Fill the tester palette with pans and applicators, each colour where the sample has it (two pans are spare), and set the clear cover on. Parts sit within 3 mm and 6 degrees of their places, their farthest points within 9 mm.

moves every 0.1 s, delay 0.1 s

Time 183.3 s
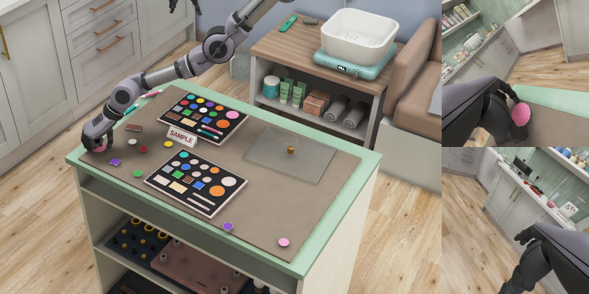C541 R465780788500600500403500523096t515488623i526605624m505606625r484606622l460602603e563737752 L404800595500600500596500529028t515483624i523424626m505456574r489460566l473463559e500718616

L500501500t500496500i499505500
Li500502500
Li500503499
Lt501493499i500506499m500500497r500500497l500500498
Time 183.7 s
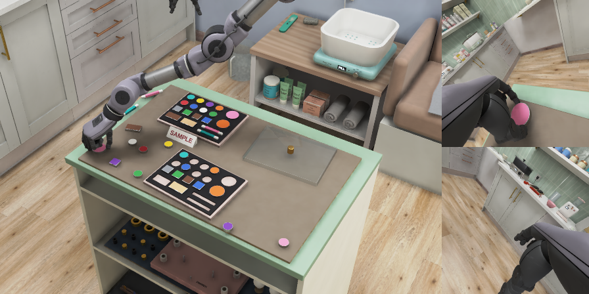C541 R465781788500600500403500523096t515488623i526605624m505606625r484606622l460602603e563737752 L404800595500600500596500529025t515482625i523426625m505456574r489460565l473463559e499718617

hold
L500497500t501492499i499508499m500500497r500500497l500500497
L500493500m500500497r500500497
L503486498500498500500m500500497l500500498
L509480496500496500500m500500497r500500497l500500498
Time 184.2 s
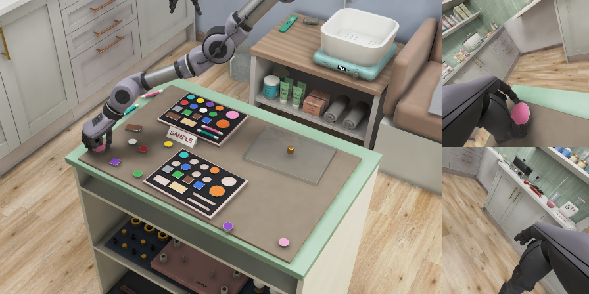C541 R465780788500600500403500523096t515488623i526605624m505606625r484606622l460602603e563737752 L404798595500600500595500530024t515481624i523427626m505456569r489460561l473463556e502720615

L522475492500492500500
L535476487500487500500m500500497r500499498l500499498
L545481483500483500500
L548488482500482500500
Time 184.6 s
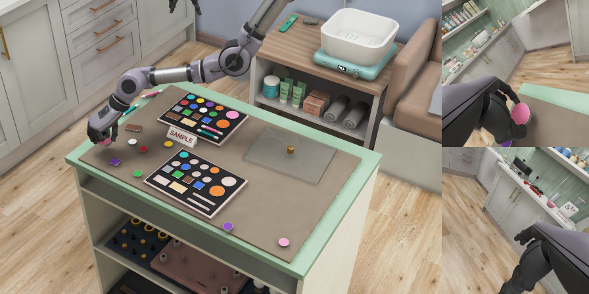C541 R465781788500600500403500523096t515488623i526605624m505606625r484606622l460602603e563737752 L414789591500600500591500542025t515481624i523427626m505456566r488459558l473462554e520730608

L550493480500481500500m500499499r500499499l500499499
L551497480500480500500
L551499480500480500500
L550500481500481499500
